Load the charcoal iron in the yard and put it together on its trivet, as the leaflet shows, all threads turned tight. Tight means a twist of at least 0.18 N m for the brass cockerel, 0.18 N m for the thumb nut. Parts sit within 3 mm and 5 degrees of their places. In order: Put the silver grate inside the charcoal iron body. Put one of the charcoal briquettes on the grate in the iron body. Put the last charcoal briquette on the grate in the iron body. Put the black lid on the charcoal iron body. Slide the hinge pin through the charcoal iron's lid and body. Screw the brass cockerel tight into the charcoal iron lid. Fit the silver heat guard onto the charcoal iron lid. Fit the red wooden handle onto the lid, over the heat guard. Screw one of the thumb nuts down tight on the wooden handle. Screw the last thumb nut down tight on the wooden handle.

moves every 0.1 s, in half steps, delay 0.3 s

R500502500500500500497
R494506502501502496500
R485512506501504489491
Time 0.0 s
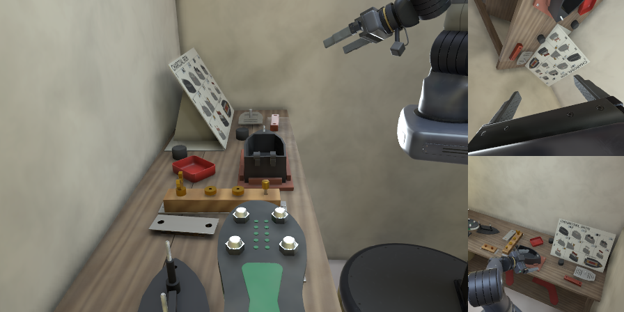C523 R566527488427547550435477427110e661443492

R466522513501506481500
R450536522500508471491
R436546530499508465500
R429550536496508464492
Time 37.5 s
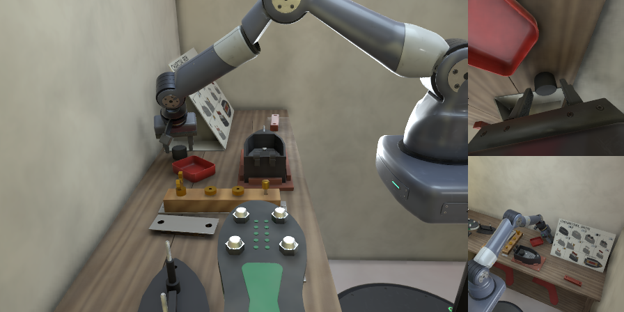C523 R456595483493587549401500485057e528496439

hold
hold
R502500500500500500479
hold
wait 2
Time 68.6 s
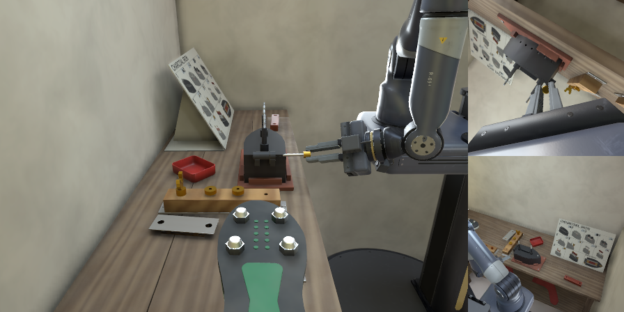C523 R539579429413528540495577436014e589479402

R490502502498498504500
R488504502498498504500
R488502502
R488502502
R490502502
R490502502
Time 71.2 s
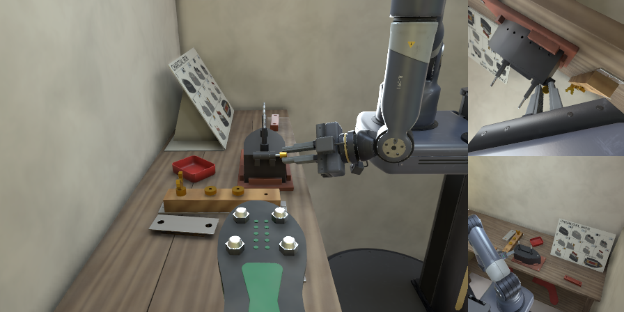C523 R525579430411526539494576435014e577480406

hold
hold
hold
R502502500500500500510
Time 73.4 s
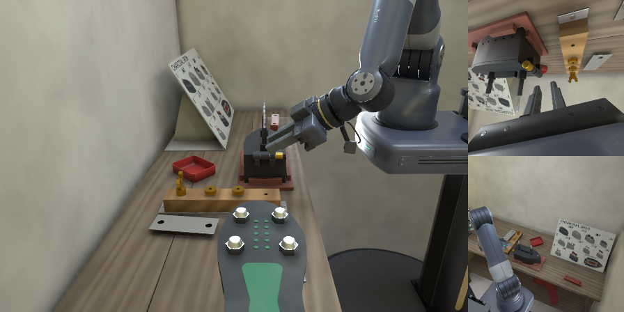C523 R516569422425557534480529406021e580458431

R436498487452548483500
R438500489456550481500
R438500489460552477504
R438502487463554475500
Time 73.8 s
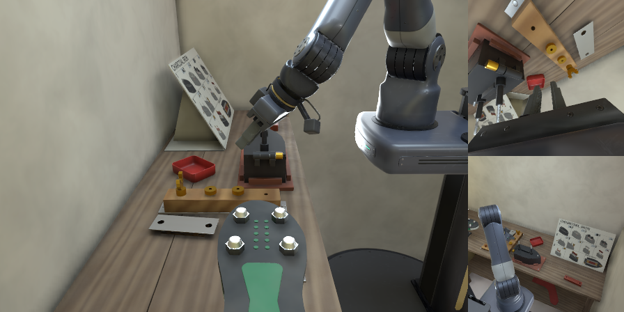C523 R501567419442577526453494412021e575456439

R438506487465554475506
R444510489471554475500
R448512489476552477505
R452514489480546478500
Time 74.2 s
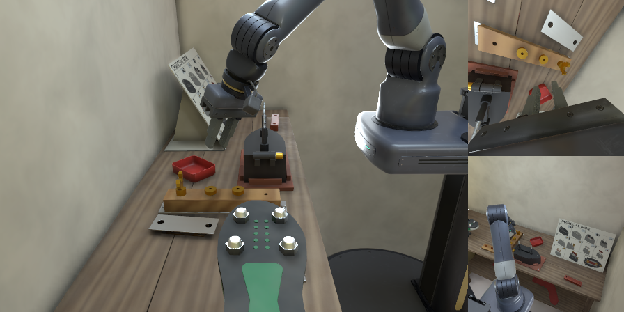C523 R486566416467593516418480447025e563462442

R460514491484538482500
R468512493488532484500
R476508495492524488503
R484506498496516492500
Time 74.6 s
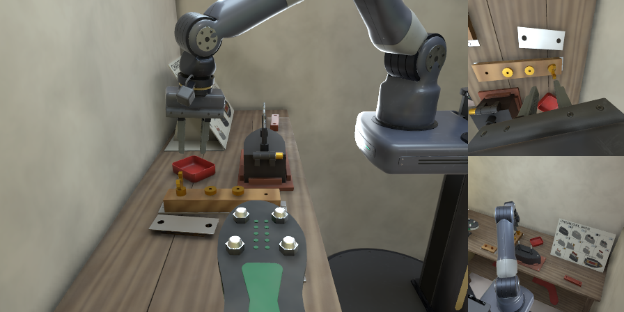C523 R475568414486599507403488481033e550474442

R490504498498508496500
R496502500498504498500
hold
hold
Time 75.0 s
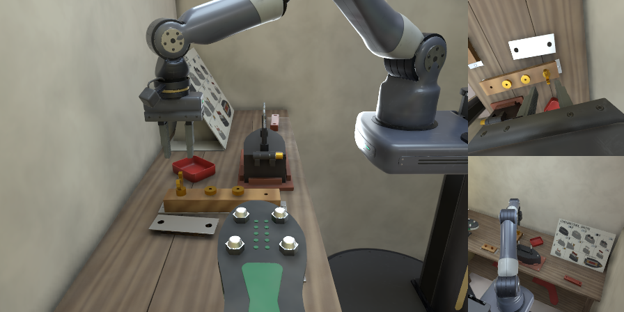C523 R468570412499600501400499504036e542483442

hold
R500510500
R500522500
R500538500
R500548500500500502496
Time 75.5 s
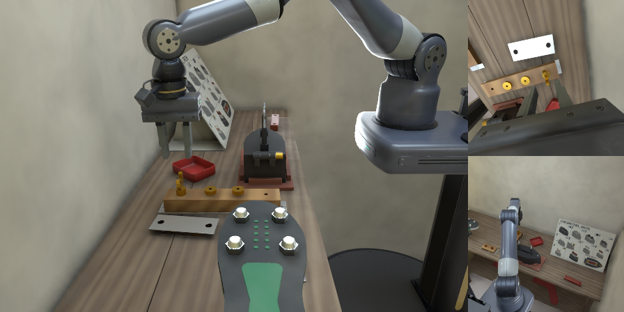C523 R468570412500600500400500506036e541484442

R500550500
R502544500500500500496
R502538502
R502532502
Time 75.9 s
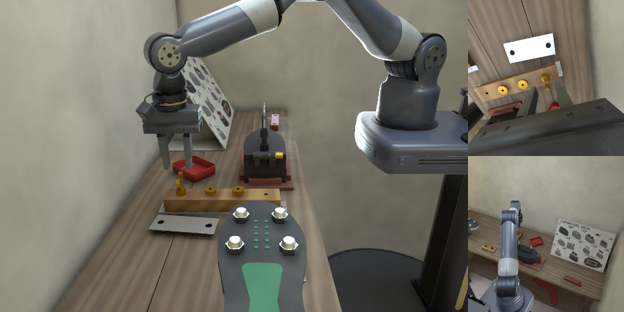C523 R467577412500600500400500506032e540487441

R502520502
R500514500
hold
hold
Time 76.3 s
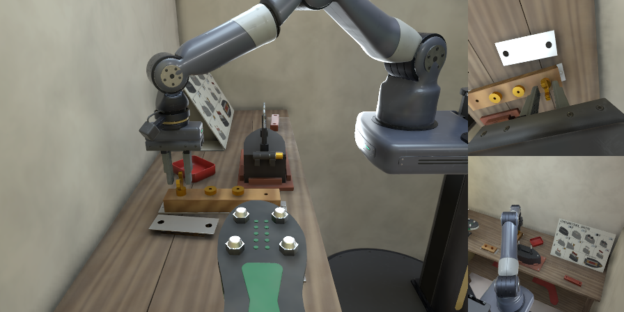C523 R467585412500600500400500506028e538491440

R502500502
hold
R502502502500500500472
hold
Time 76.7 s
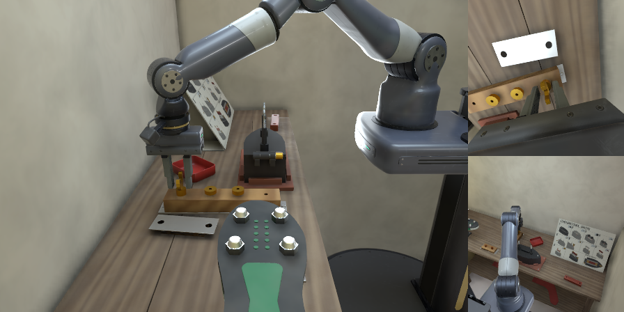C523 R467587412500600500400500506028e537492440

hold
R500500500
hold
hold
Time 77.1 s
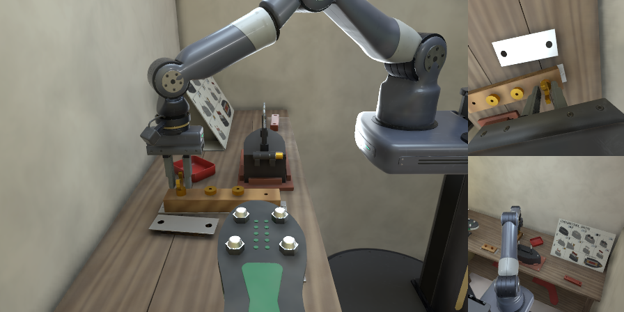C523 R467587412500600500400500506020e537491440

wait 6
R502488502
R502472504
R506454512
R513442524500498500500
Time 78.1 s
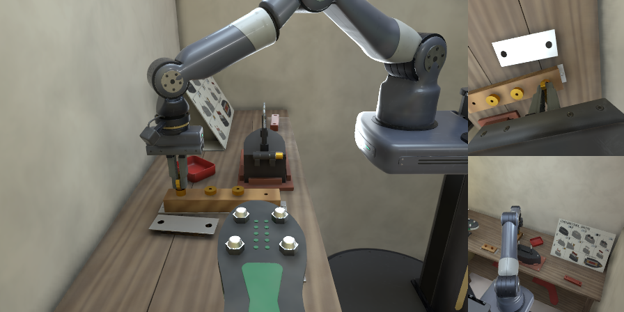C523 R467587412500600500400500506008e537492440

R529448551500494500500
R540464575500490500500
R546472585500490500500
R546474587500490500500
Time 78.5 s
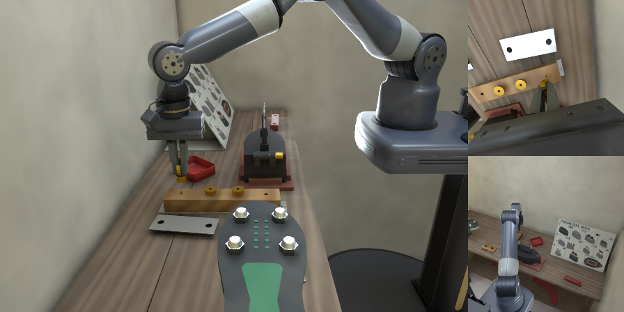C523 R468580414500600500400500506008e540485443

R548474589500490498500
R548474587500490498500
R548474585500490500500
R550474583502490500500
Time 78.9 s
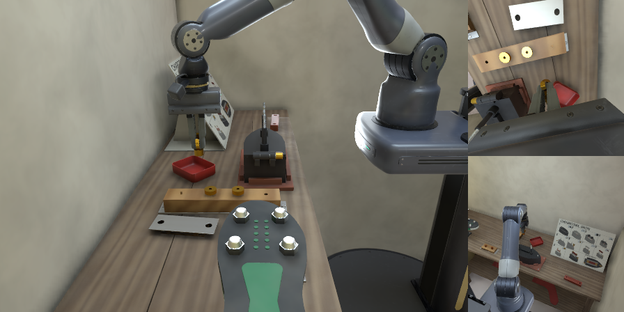C523 R477572429499600500400499499008e549470452

R554474583502490498500
R556476579500490498500
R562478577500490500500
R569478571500492500500
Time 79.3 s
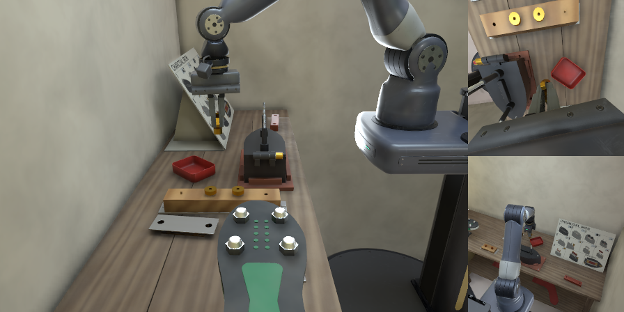C523 R489565451499600499400499490008e558460462

R573482560500494498500
R573486548500494498500
R565496537502494500500
R555504529
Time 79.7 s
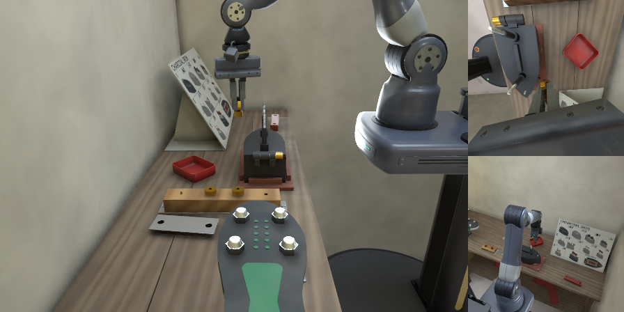C523 R502560467500600499401499483008e570452470

R534518519500498500500
R516528508
R504528502
R502518500
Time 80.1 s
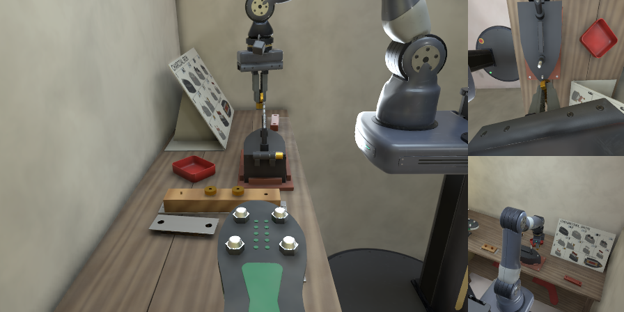C523 R515558475500600500402500480008e581447473

R500508500
hold
hold
hold
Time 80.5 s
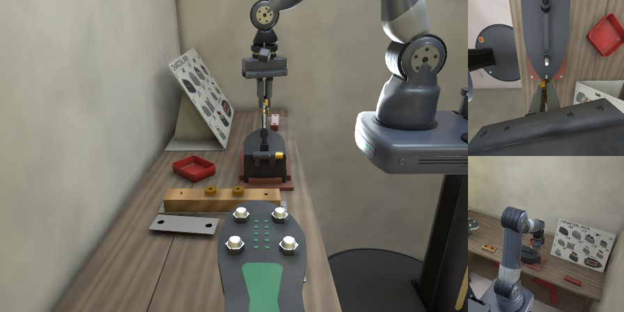C523 R518563477500600499402500479008e580447473

hold
hold
hold
R500502500
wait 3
R500508500
R498514500
R498520500
R498522500
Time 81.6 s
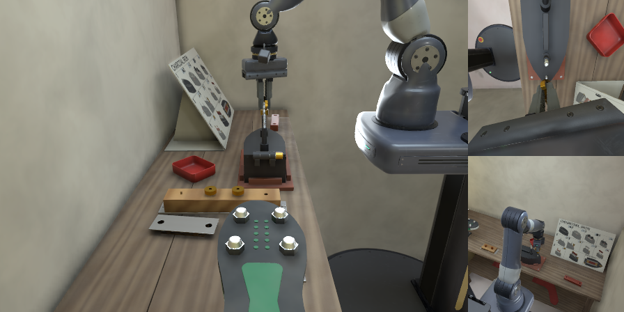C523 R518564477500600499402500479008e579448473

R500524500
R502524500
R502524500
R500526500
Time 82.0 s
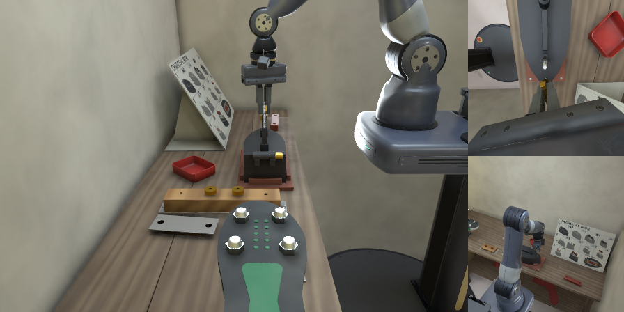C523 R517567477500600499402500479008e576449473

R500520500
R500514500
R500508500500500500500
hold
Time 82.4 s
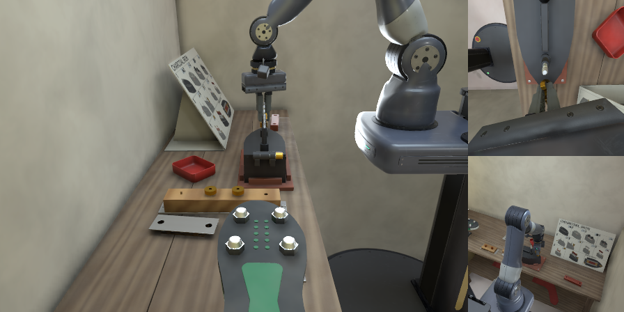C523 R517572477500600500402500479008e573451474

hold
R500504500500548500500
R500504500500596498500
R500504500500614498500
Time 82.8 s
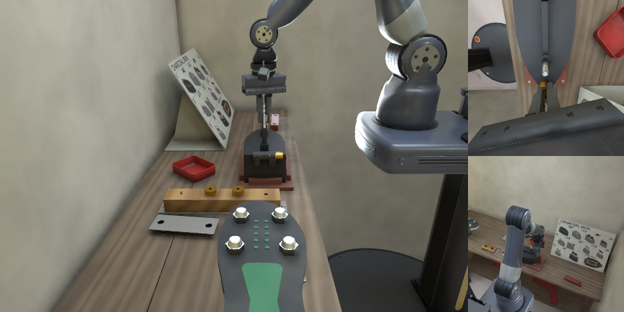C523 R518574477500600500402500479008e572451474

R500504500502614500500
R500504500502616500500
R500504500500618498500
R500504500500616498500
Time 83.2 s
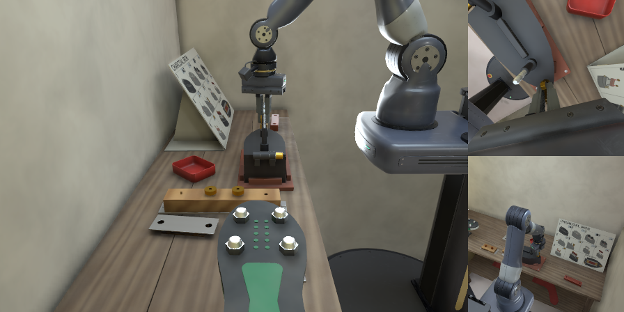C523 R518574477500600499410500544008e572451474

R500504500500616498500
R500504500500616498500
R500504500500614498500
R500502500500616498500
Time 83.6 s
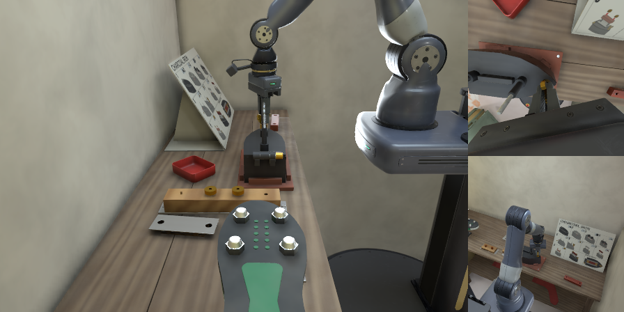C523 R518574477500600500476500597008e572451474

R500502500500616498500
R500502500500618498500
R500502500500614498500
R500502500500614500500
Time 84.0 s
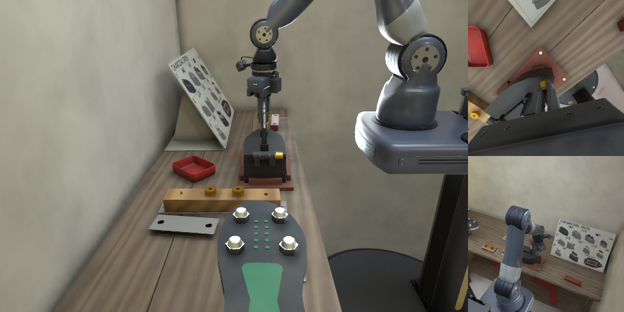C523 R518574477500600500558500581008e572451474

R500502500500614500500
R500502500500616500500
R500502500500616500500
R500502500500616500500
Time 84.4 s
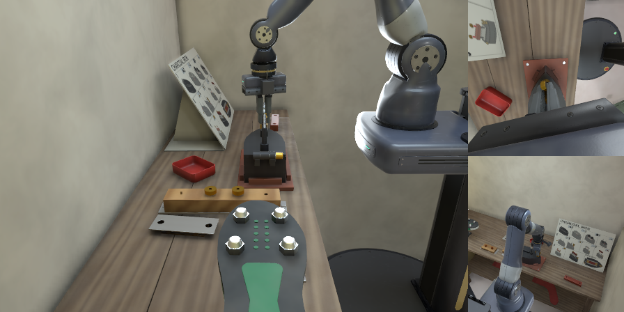C523 R518574477500600500600500507008e572451474

R500502500500614500500
R500502500500614500500
R500502500500608500500
R500502500500568500500
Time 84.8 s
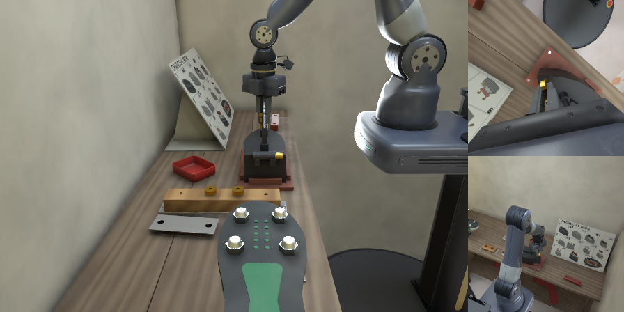C523 R518574477500600500577500436008e572451474

hold
hold
hold
R500502500500500498540
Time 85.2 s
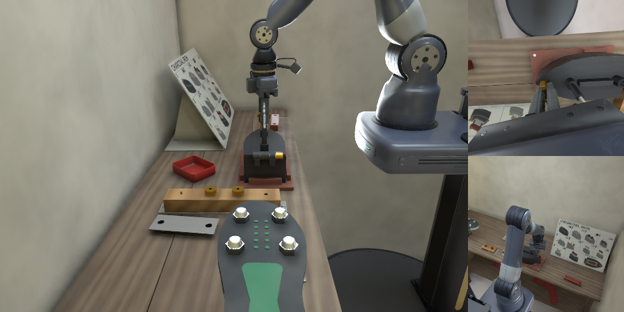C523 R518574477500600500515500401008e572451474

hold
hold
hold
hold
hold
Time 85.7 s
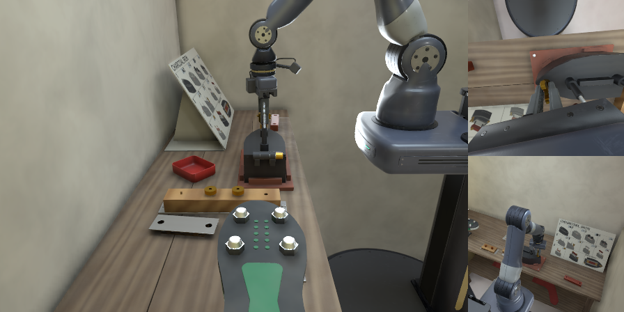C523 R517574477500600500515500401014e571451474

hold
hold
R502502500500478500500
R502502500500436500500
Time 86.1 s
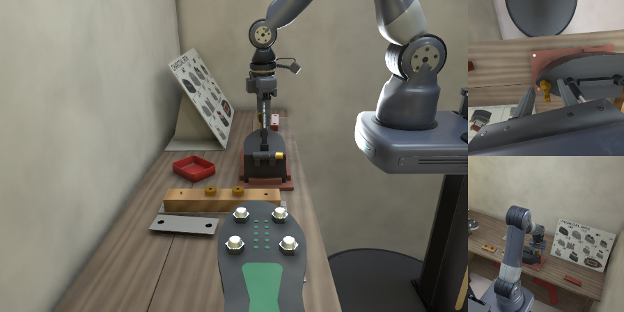C523 R517574477501600500515500401048e571451474

R500502500500406502500
R500502500500398500500
R500500502500398500500
R500502502498396500500
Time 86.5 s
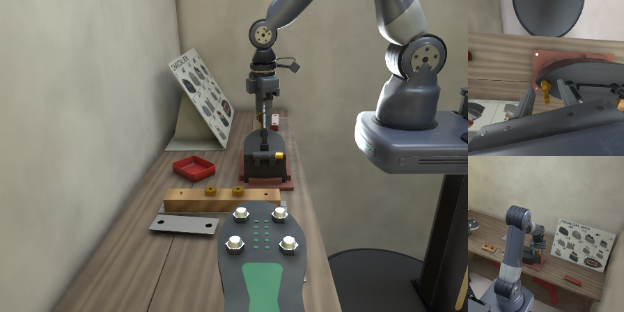C523 R518574476501600500536500407048e571451474

R502502500498398500500
R500502500500396500500
R500502500500396500500
R500502500500396500500
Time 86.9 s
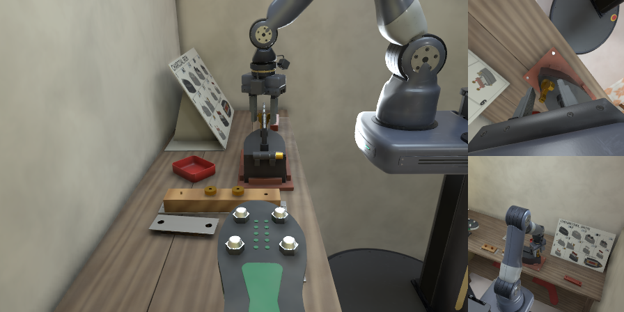C523 R517574477500600500591500459048e571451474

R502502500500396500500
R502502500498398500500
R500502500498398498500
R500500502500396498500
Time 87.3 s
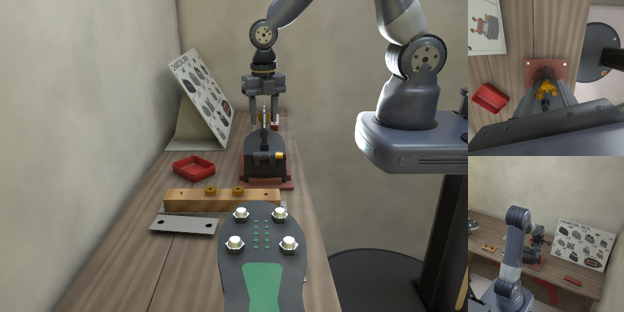C523 R517574477500600500594500535048e571451474

R500502500500420500500
R500502500500462502500
hold
hold
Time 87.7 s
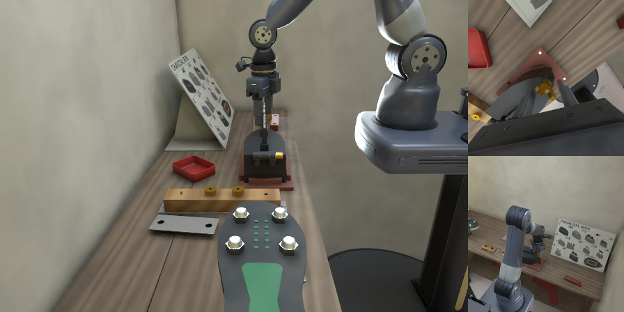C523 R517574477501600500551500586048e571451474

hold
R502502500500500498460
R502502500500500500460
R500502500500500500460
R500502500500500500462
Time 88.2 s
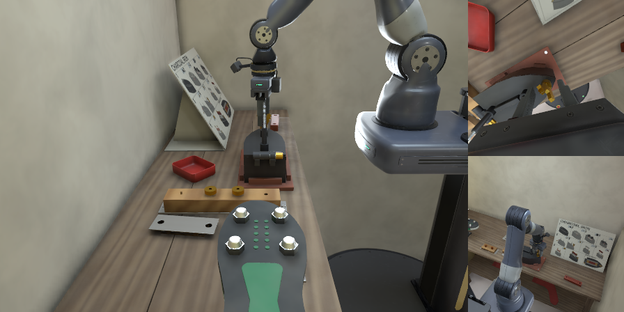C523 R517574477500600500526500596048e571451474

hold
hold
R500500500
hold
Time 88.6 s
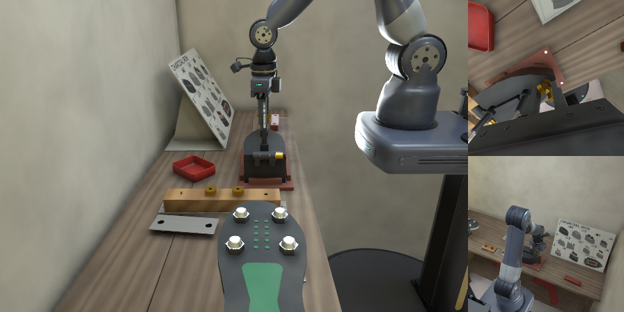C523 R517574476500600500526500596020e571451474

R500500500500524500500
R500500500500564500500
R500500500500592500500
R500500500502602500500
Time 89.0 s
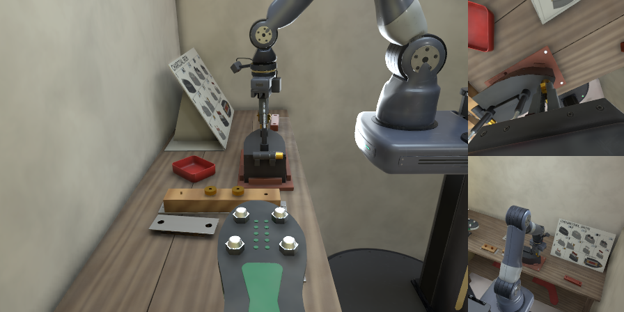C523 R518574477500600500526500596008e571451474

R500500500502602500500
R500500500502602500500
R500500500502604500500
R500500500502604500500
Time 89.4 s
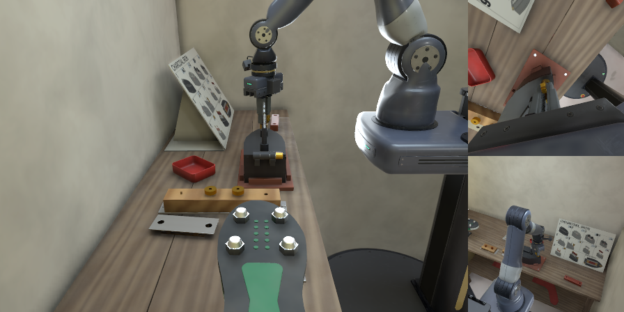C523 R518574477500600500577500564008e571451474

R500502500502604500500
R500502500502602500500
R500502500502602498500
R500500500502604498500
